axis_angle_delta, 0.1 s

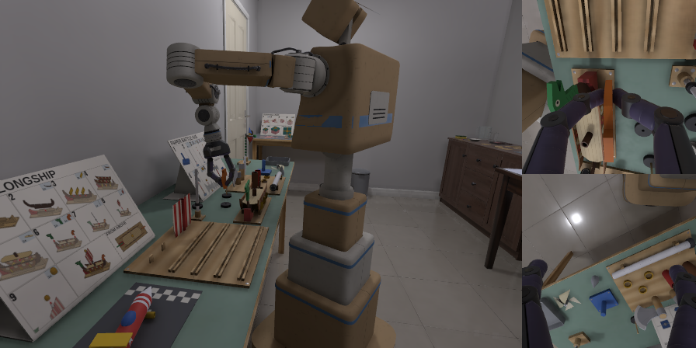R 307 -351 314, 0 0 -100, 0 100 0, 126, tips 0 -74 146, 0 74 147. L 279 315 149, -21 -10 -97, 85 48 -23, 1, tips 0 9 145, 0 -8 146. Base. Camera -409 967 423, 61 -75 -25, -78 -63 2

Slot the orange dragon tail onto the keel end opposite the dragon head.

right position: 0.0 0.0 0.0; rotation: 0.82 -0.57 -0.01 0.1; index: 0.0 0.0 0.0
left position: 1.3 -5.5 0.3; rotation: -0.65 0.76 0.02 3.2; gripper: 0.0; thumb: 0.0 -2.2 -1.3; index: 0.0 3.5 -2.3
base: 0.0 0.0 0.0
